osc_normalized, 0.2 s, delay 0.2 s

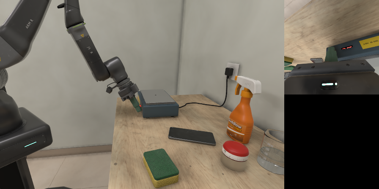R 326 450 43, 45 21 -87, -43 90 0, 0. Camera 727 -45 318, -58 76 -30, 79 61 0

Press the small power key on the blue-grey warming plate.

[-0.009, -0.114, 0.062, 0.000, 0.000, 0.000, 1.00]
